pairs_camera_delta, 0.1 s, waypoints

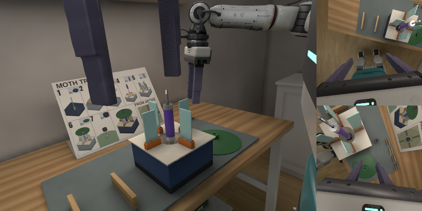R 120 -28 648, -1 95 31, -10 -31 95, 52. L -15 -34 228, 10 95 31, 52 -31 80, 128. Camera 364, -10 -95 -30

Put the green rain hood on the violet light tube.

R: position x=+46 y=+53 z=+22 rotation rx=+0.4 ry=+8.7 rz=+4.2 | L: position x=+0 y=+0 z=+0
